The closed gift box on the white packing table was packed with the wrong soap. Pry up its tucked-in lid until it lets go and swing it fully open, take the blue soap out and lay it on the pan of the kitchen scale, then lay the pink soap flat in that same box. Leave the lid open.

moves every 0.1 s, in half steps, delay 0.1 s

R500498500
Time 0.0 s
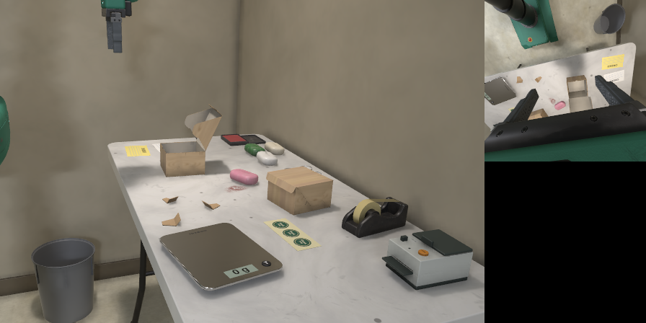C517 R418528563500600501463499593110e395423524

R507502497500496500500
R521508491499492498500
R542516482496484498500
R561526477496474498500
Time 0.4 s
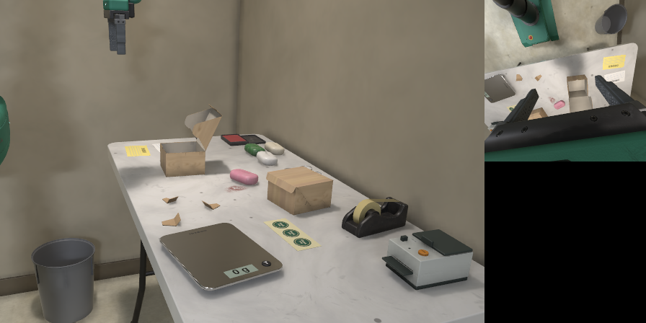C517 R422530562501600499457501590110e399424524

R579534470495468497500
R590538466495464497500
R595538465493462495500
R595540462495462494500
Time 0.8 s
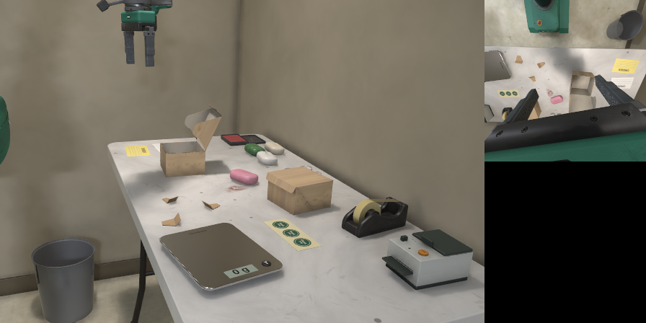C517 R438537556502600496439504579110e410429523

R594542463495462494500
R596540463497462493500
R599540464497460493500
R598540462495460491500
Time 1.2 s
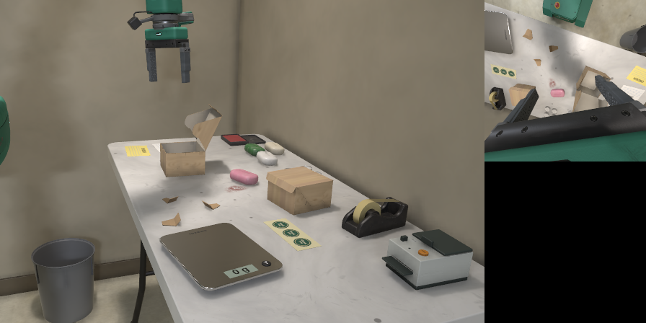C517 R460547548508600494418510556110e428439520

R598538465497460493500
R596538466498462491500
R598540465498460491500
R595540465498460491500
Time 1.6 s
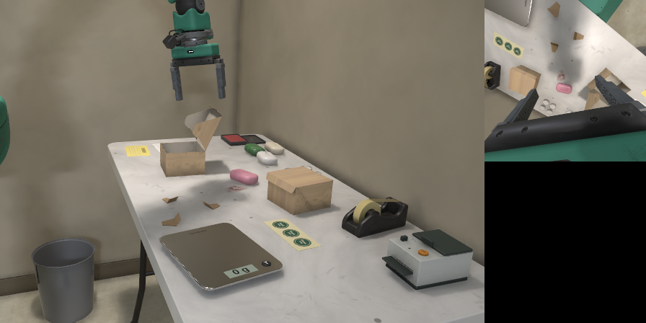C517 R478555542513599495407514534110e439445517

R598538465500460490500
R596540466500462490500
R596540469500462490500
R597538468500462490500
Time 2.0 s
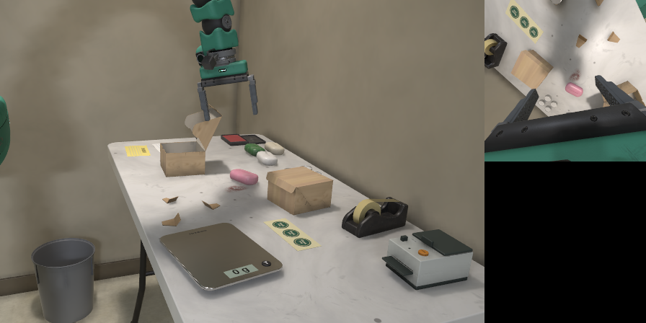C517 R501565534520598499402520503110e454458509

R596538466500460490500
R594540467501460492500
R593544471502460490500
R588556475502460490500
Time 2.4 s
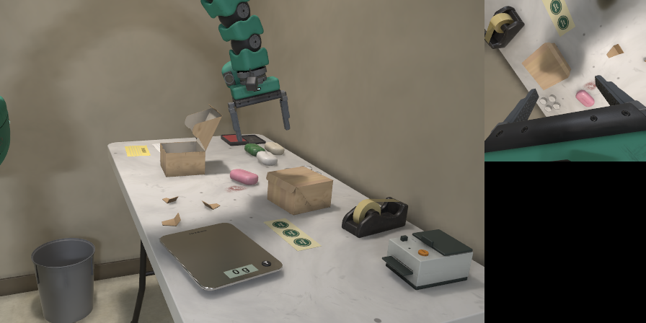C517 R521575528524597507406525476110e465472503

R574562484501462492500
R559566493501466494500
R537558501502474496500
R519540505502484496500
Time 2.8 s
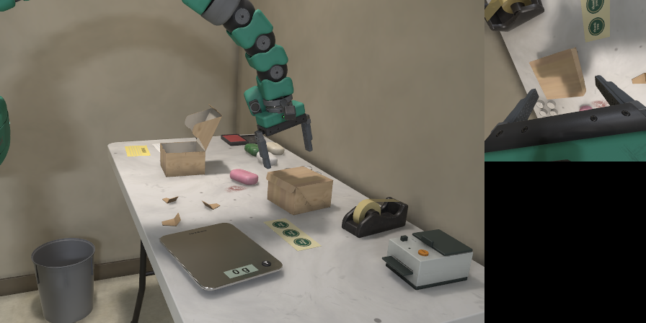C517 R534587526525596513415528456110e471485503

R507522505500492497500
R502504506500496497500
hold
hold
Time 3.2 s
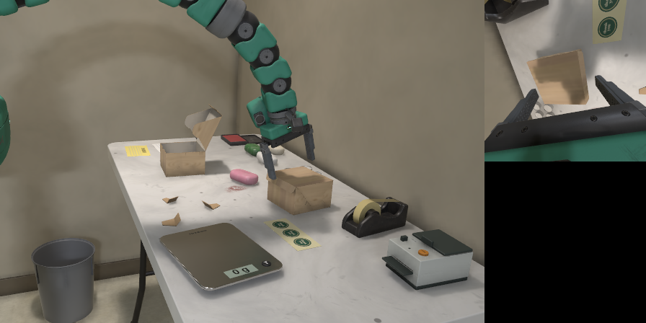C517 R535592526525596515418529451110e474491504

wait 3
R498494501
hold
hold
R499496498
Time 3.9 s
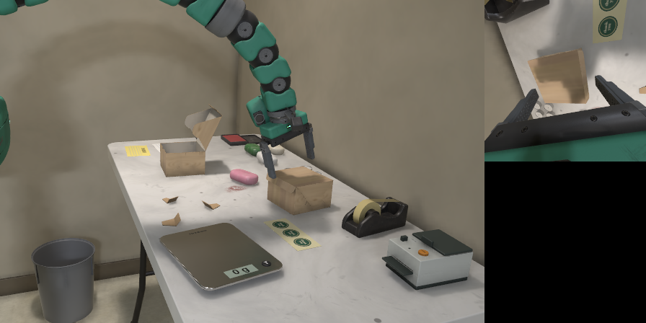C517 R535591527525596515418529451110e473491504

hold
R500500500
R505510509
R508522514501500502500
R511536514
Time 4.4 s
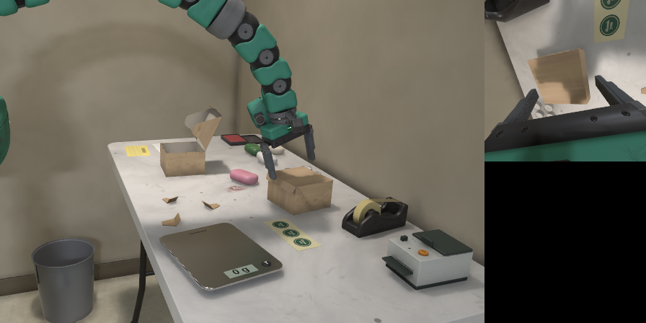C517 R536593528525596515418529451110e474492505

R512544508
R508536507
R504524505
R501516502
